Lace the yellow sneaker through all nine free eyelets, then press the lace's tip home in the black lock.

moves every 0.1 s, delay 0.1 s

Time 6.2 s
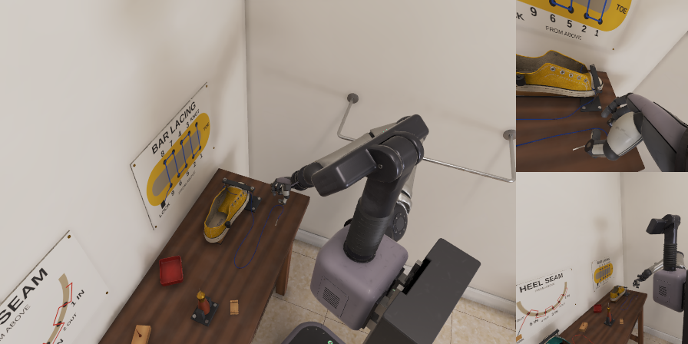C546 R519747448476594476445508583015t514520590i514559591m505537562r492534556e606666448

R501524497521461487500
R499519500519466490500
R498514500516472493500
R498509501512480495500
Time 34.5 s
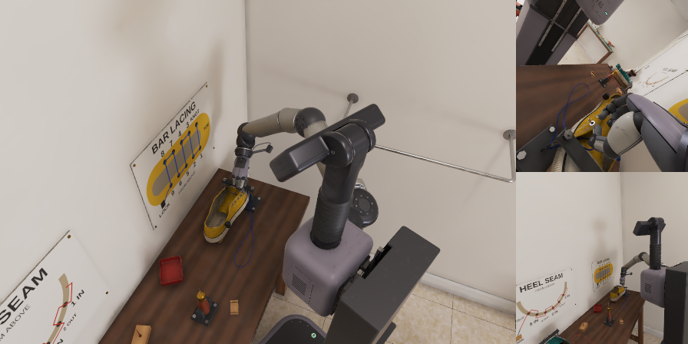C546 R489747463499598480473480406004t514527591i515553592m505536562r492534555e539667456

R501500498493507497500
R503501497488512495500
R503503496486514495500
R503506495488512496500
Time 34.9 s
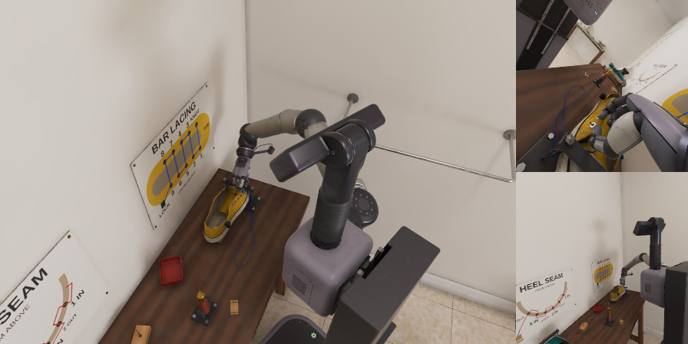C546 R490747462501595468461471413004t514527591i515553592m505536562r492534555e541670458

R501508494492508497500
R500509494
R499509494t500504500i500495500
Ri500494500
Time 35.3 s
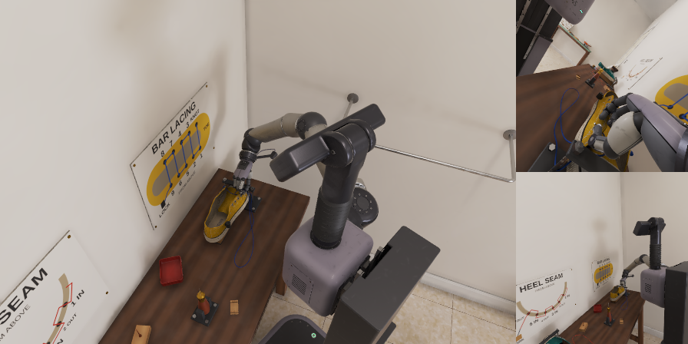C546 R490750460501592461454466418004t514528591i515552592m505536562r492534555e541674459

Rt500504500
Rt501503500i501494499
Rt501503500i501494499
Rt500503500
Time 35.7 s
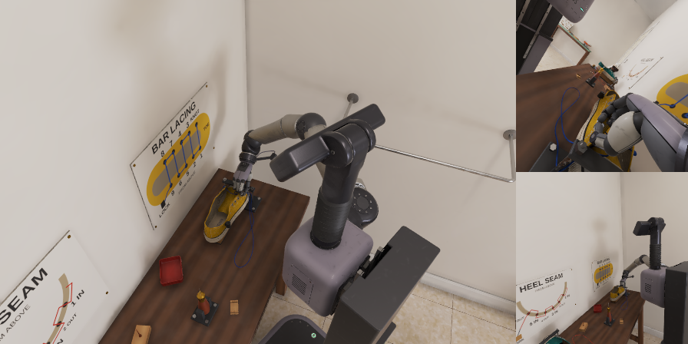C546 R490751460501592461454466418000t515532591i516545592m505536562r492534555e541674459

Rt500499499i500499499
Rt501508494i502492494m500500499r500500499
Rt503517487i504485487m500500497r500500497
Rt504522483i505480482
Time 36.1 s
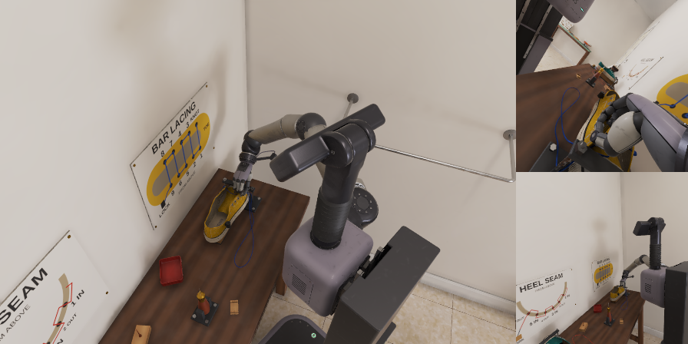C546 R490751460501592461454466418000t515533589i516543591m505536561r492534555e541674459

R500499499t504520486i505481484m500500497
Rt504519488i504483487m500500497r500500498
Rt503516490i503485489r500500498
Rt503513492i503487491m500500497r500500498
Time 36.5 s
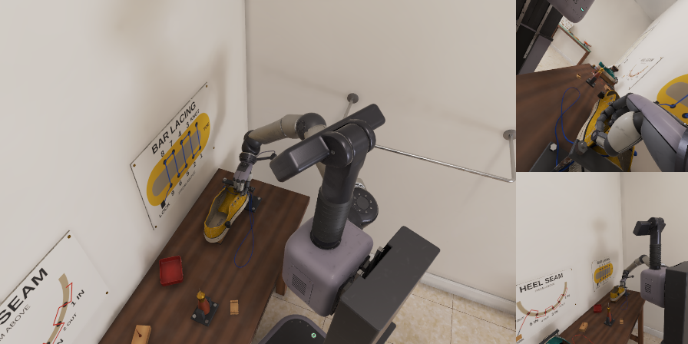C546 R490751460501592461454466418000t514534590i516543592m505536557r492534552e541674459

Rt502510494i502490493m500501498r500501498
Rt502507496i502492495m500501499
Rt502504498i501496497m500500501r500501500
Rt502503498i501497498m500500502r500500501
Rt501502499i500498499
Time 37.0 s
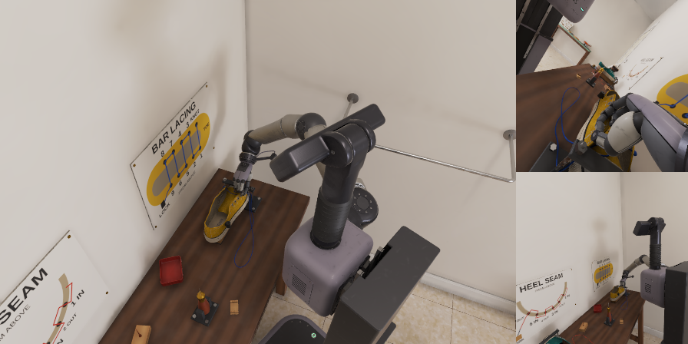C546 R490751460501592461454466418000t514534590i516543592m505537556r492535550e541674459

Rt500501500i500499500m500501500
R500498499t500499500i500501500m500500498r500500499
Rt500498500i500502500
Rt500496500i499504500m500500499
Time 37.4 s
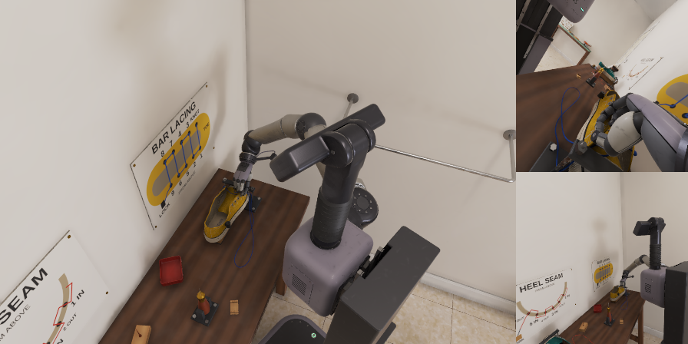C546 R490751460501592461454466418000t514533590i516543592m505537556r492535550e541674459

Rt500495500i499505500
Rt500495500i499508500m500499503r500500503
Ri499506500m500500504r500499504
Rm500500504r500499504
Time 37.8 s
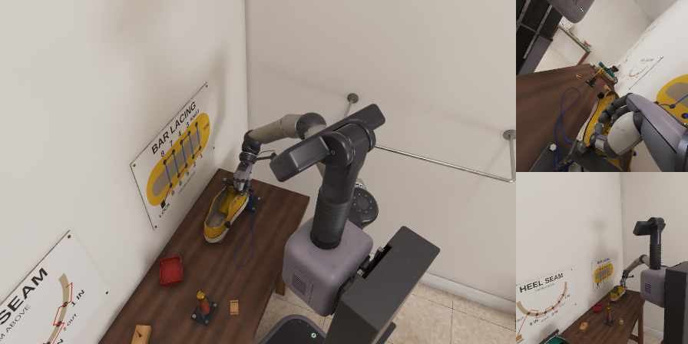C546 R490751460501592461454466418002t514528590i515550592m505536557r492534551e541674459

Rt501499500m500500504r500500503
Rr500500502
Rm500500502
hold
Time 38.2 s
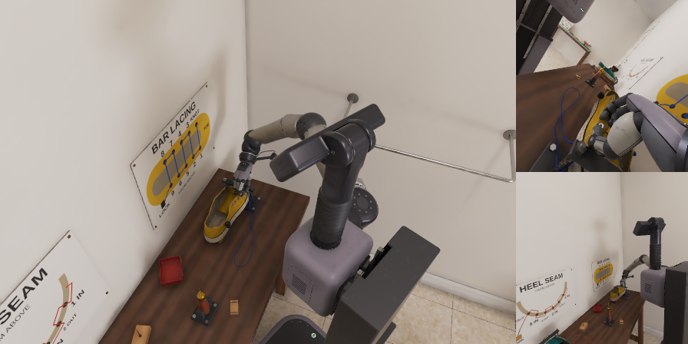C546 R490751460501592461454466418005t515527590i515553592m505536561r492534555e541674459

Rm500500501
Rt500504501i501495500
hold
Rt500504500i501495500
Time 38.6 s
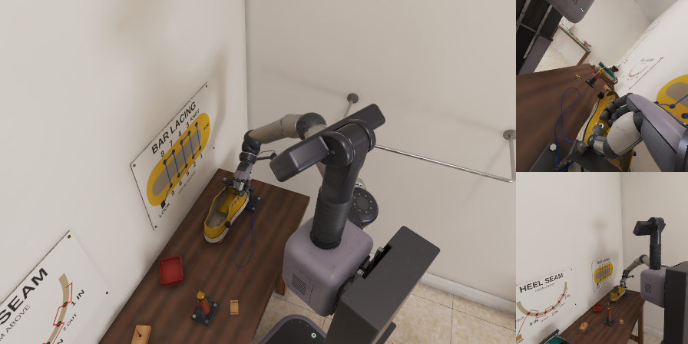C546 R490751460501592461454466418003t515528591i515551592m505536562r492534555e541674459

Rt500503500i501494500
Rt500503500
Rt500503500i500495499
Rt500504500
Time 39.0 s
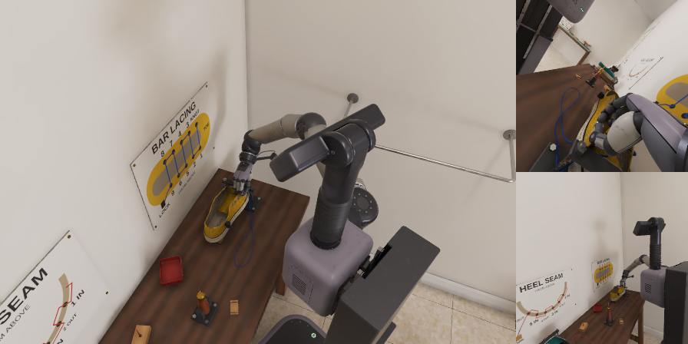C546 R490751460501592461454466418000t515532591i516544592m505536562r492534555e541674459

Rt500503497i500496497
Rt500503497i501495497m500500499r500500499
Rt500505496i501493496m500500498r500500498
Rt501506497
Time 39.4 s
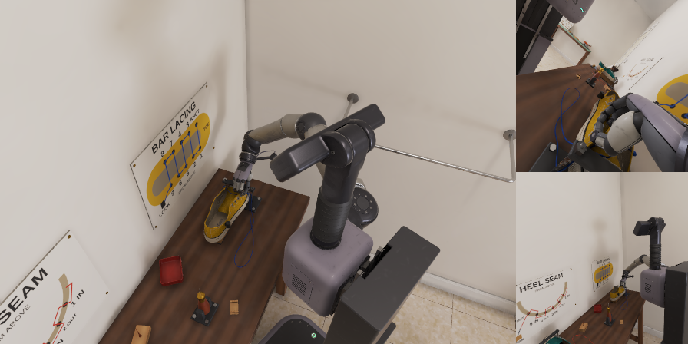C546 R490751460501592461454466418000t515532590i516543592m505536562r492534555e541674459

Rt501507496m500500498r500500498
Rt501508496i502492496
hold
Rt501509495i502491494m500501498r500501499
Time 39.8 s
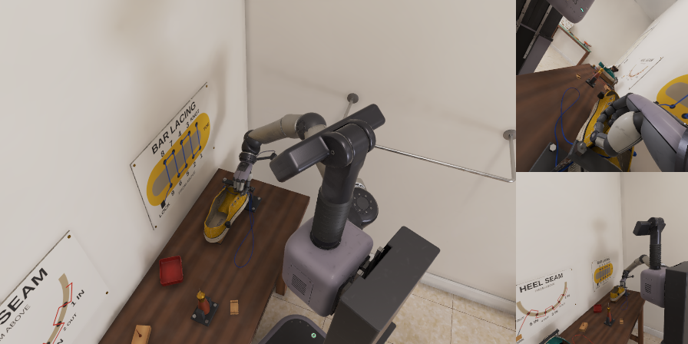C546 R490751460501592461454466418000t515532591i516543592m505536559r492534553e541674459

hold
Rt501511494i502490493r500501499
hold
Rt501512493i502489492r500500499
